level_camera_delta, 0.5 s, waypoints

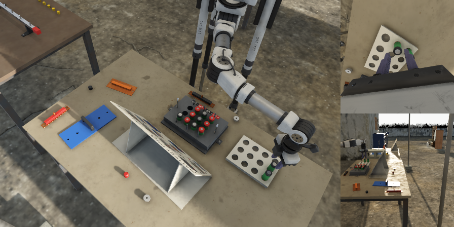R 455 946 457, -1 100 0, 9 0 -100, 38. Base. Camera 1839, 3 81 58, 100 -3 0

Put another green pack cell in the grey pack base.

R500533499499500500500 B500500500
